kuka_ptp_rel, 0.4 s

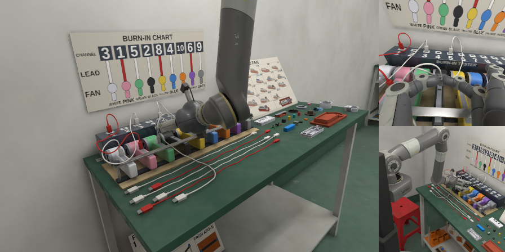R joints 20 69 11 111 39 -85 101, 709 -180 110, 84 -42 -34, -43 -90 5, 4, tips 0 -17 159, 30 107 171, 0 11 161, -30 95 176. Torso joints 905. Base. Camera 325 423 341, 45 -83 -33, -89 -45 -7

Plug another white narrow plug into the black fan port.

PTP_REL {A1 -0.10, A2 0.76, A3 -0.02, A4 -0.65, A5 0.01, A6 -0.16, A7 0.06}
GRIP(0.0)
SET_thumb({thumb_x 0.0, thumb_y -0.4, thumb_z 0.7})
SET_index({index_x 0.0, index_y -4.8, index_z 2.8})
SET_middle({middle_x 0.0, middle_y 2.0, middle_z 1.0})
